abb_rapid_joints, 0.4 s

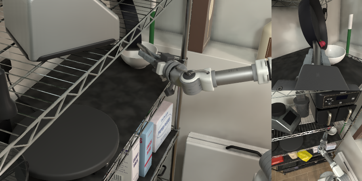R joints -33 -8 -18 114 -105 48 122, 545 -57 130, 85 -52 -4, -52 -83 -20, 21. Torso joints 282. Camera 93 1087 801, 32 -76 -56, -92 -40 2
MoveAbsJ [-32.8,-7.6,-18.5,114.0,-105.3,48.1,122.5], vmax, fine, tool0;
g_MoveTo 20.7;
Set_torso [281.6];

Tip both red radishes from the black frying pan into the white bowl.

MoveAbsJ [-31.9,-12.7,-21.5,121.7,-121.4,44.7,145.9], vmax, fine, tool0;
g_MoveTo 0.6;
